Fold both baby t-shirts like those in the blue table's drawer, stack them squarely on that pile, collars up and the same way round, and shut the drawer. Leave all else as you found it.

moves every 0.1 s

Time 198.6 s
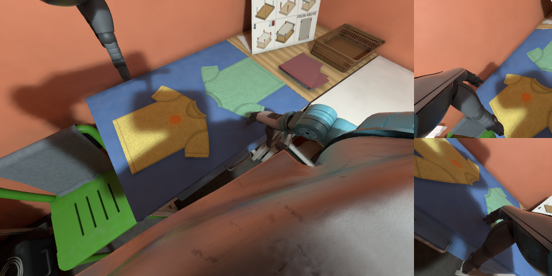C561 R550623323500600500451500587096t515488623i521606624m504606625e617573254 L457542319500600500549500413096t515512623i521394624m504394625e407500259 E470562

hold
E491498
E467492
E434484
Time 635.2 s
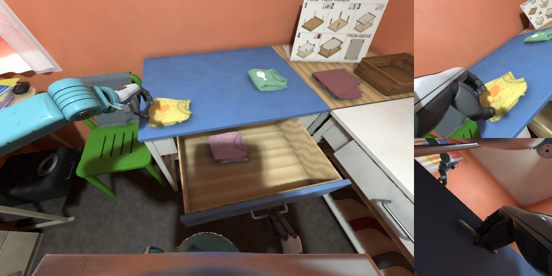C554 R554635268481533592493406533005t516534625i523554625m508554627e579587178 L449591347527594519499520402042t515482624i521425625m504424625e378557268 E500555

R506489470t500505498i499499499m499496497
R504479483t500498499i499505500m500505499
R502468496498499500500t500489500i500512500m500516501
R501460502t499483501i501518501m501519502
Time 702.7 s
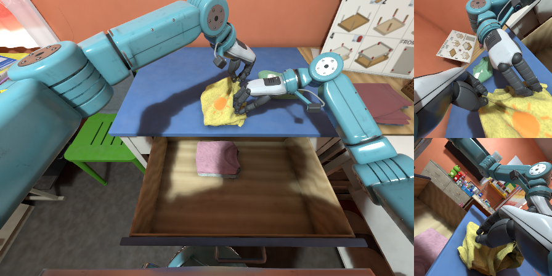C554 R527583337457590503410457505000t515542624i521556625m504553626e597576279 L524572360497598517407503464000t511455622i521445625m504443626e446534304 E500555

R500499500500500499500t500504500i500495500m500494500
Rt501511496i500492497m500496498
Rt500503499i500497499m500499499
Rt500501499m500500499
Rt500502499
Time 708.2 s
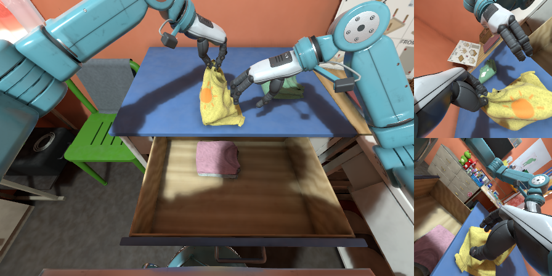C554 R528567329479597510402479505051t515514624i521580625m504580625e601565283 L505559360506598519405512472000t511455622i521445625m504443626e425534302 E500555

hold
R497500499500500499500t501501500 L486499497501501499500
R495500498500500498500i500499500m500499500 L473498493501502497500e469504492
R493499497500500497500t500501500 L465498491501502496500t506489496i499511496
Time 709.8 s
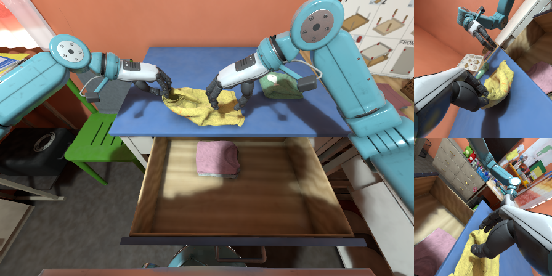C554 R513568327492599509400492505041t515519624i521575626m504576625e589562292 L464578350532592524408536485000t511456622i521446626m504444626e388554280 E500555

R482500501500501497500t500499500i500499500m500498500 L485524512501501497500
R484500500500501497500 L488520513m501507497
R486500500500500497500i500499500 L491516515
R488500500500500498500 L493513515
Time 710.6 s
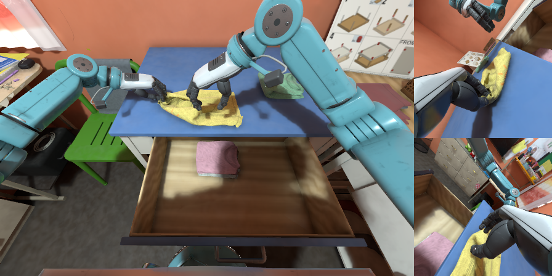C554 R502568327500600509400499506041t515518624i521574625m504575625e579558297 L457591361536590524409540485000t511456622i522446626m505444626e394561283 E500555

hold
R500500500
hold
hold
R502500505499506501500t500502500i500498500
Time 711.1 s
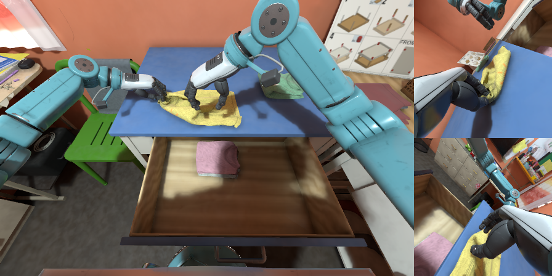C554 R500568327500600509400500506041t515518624i521574625m504575625e578558297 L456592363536590525409540486000t511456622i522446626m505444626e395561283 E500555

R504500510498513501500t500506499i500496499m500499500
R505500512498516502500t500501500i500498500m500500501
R505500512498516502500i500501500m500499500
R505500512498515502500
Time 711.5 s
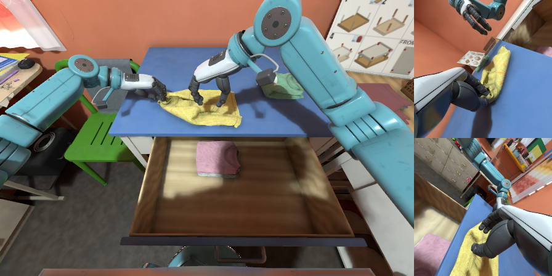C554 R502568331499600507403498523037t515521624i521572625m504574625e580558296 L456592363536590525409540486000t511456622i522446626m505444626e395561283 E500555

R505500513498515502500
R505500513499515503500
R505500512499516502500
R505500512498516502500
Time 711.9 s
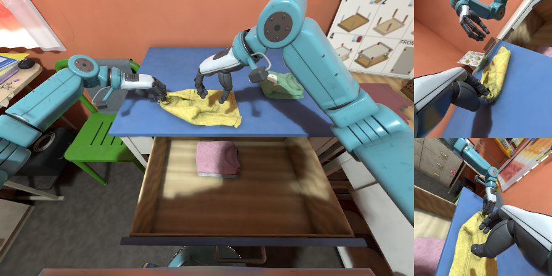C554 R504568337497600504412496547038t515520624i521573625m504574625e581559296 L456592363536590525409540486000t511456622i522446626m505444626e395561283 E500555

R504500512498515502500
R501502515499515503500
R498504517499515504500
R495505518498515505500
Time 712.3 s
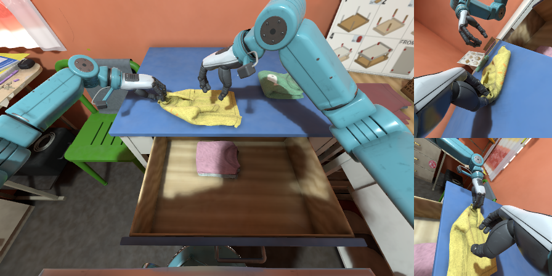C554 R505569343494600502424494565038t515520624i521573625m504573625e580559296 L456592363536590525409540486000t511456622i522446626m505444626e395561283 E500555

R494504518498515505500
R495504518498515505500
R495505518499515505500
R495505518499515505500
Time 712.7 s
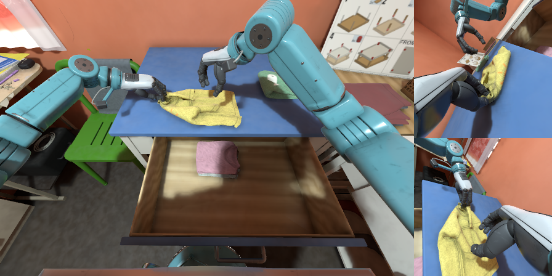C554 R503570349488599501438491578038t515520624i521573625m504573625e576561296 L456592363536590525409540486000t511456622i522446626m505444626e395561283 E500555

R495504517499515504500
R496503510499509503500
R499501504
hold
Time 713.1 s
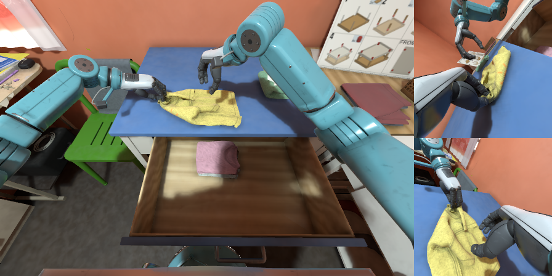C554 R501572355483598502452490587038t515520624i521573625m504573625e574562297 L456592363536590525409540486000t511456622i522446626m505444626e395561283 E500555

hold
hold
R501507500499507497500t500495500i500505500m500505500
R503513500497514495500
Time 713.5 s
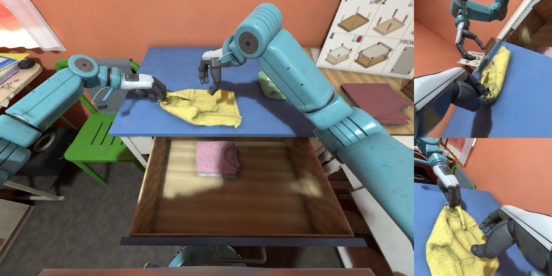C554 R501573355485599502458492590043t515518624i521576625m504576625e573562297 L456592363536590525409540486000t511456622i522446626m505444626e395561283 E500555

R503516499495517494500
R504516499495516493500t500499500
R504517500495516493500
R504517500496516493500e489498503
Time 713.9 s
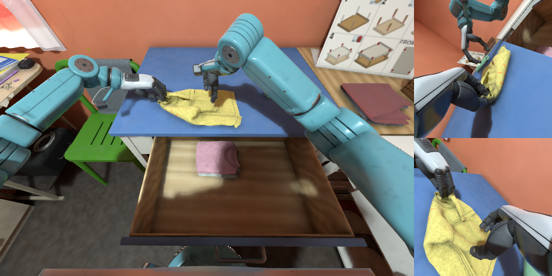C554 R503579354493600498477500597048t515515624i521578625m504578625e569562297 L456592363536590525409540486000t511456622i522446626m505444626e395561283 E500555

R504517500496517493500e489497503
R504515500496515494500
R503515500497510496500
R501514500
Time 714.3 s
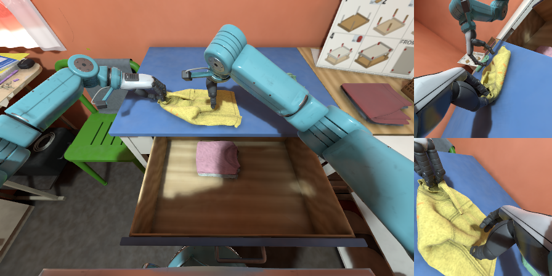C554 R505586354500600493497507600048t515516624i521578625m504578625e565562298 L456592363536590525409540486000t511456622i522446626m505444626e395561283 E500555

R500514500
R500513500
R500513500
R500512500
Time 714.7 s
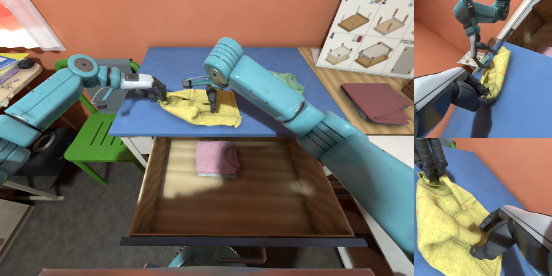C554 R505591354500600493498507600048t515516624i521578625m504578625e565564297 L456592363536590525409540486000t511456622i522446626m505444626e395561283 E500555

R500508500
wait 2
Rt500502500i500498500m500498500
Rt501505500i500497500m500499500
Rt501513498i500492499m500497499
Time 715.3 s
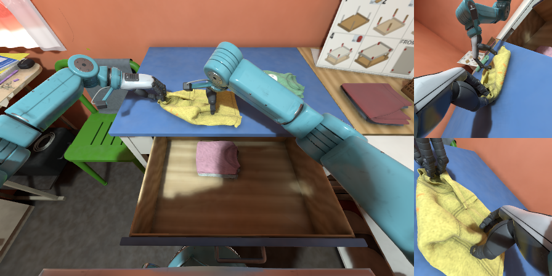C554 R505593354500600493498507600045t515517624i521577625m504577625e565565296 L456592363536590525409540486000t511456622i522446626m505444626e395561283 E500555

Rt501519496i500488498m500494499
Rt501518496i500488498m500493499
Rt501511498m500494500
Rt500503500m500496500
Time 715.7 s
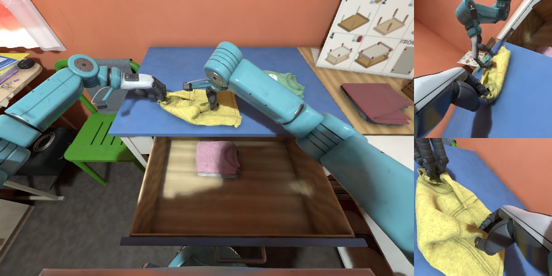C554 R505593354500600493498507600015t516537620i521564623m504570624e565565296 L456592363536590525409540486000t511456622i522446626m505444626e395561283 E500555

Rt499497502i500500501
Rt499496502m500498500
Rt499496502i500501501m500498501
Rt500499501i500499501
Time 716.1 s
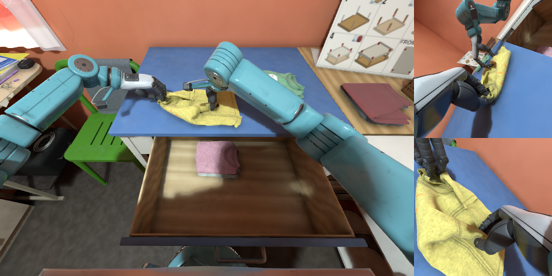C554 R505593354500600493498507600017t516533623i521564624m504567625e565565296 L456592363536590525409540486000t511456622i522446626m505444626e395561283 E500555

R500501500i500498500m500498500
Rt500503500i500497500m500497500
Rt500506499i500495499m500496500
Rt500508498i500495499m500496500
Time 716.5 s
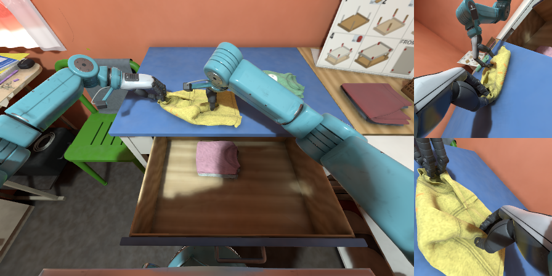C554 R505593354500600493498507600011t516536623i521561624m504564625e565565296 L456592363536590525409540486000t511456622i522446626m505444626e395561283 E500555

Rt501513495i499491497m500494498
Rt502514495i499490497m500494498
Rt503521490i499485494m500491497
Rt503523489i500483493m500492497
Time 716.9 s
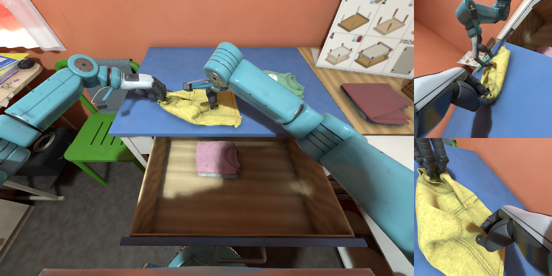C554 R505594354500600493498507600001t516542622i520557624m504558623e565565296 L456592363536590525409540486000t511456622i522446626m505444626e395561283 E500555

Rt503524488i500482492m500492497
Rt503525488
Ri497482492m501492497
R499499500t503524488m501493497
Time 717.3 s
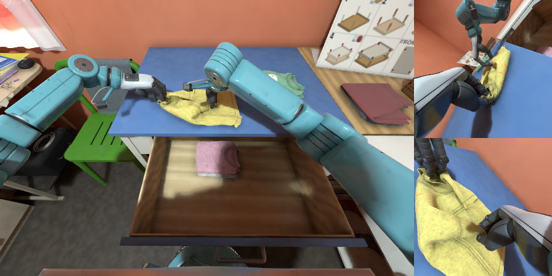C554 R505593354500600493498507600000t516545621i525556624m504556623e565565296 L456592363536590525409540486000t511456622i522446626m505444626e395561283 E500555

R496491498501497500500i495481492m501492497
R493483497502493501500
R492479496503492501500t504524487i495481491m500491496
R491479496503492500500i495480491m500491496
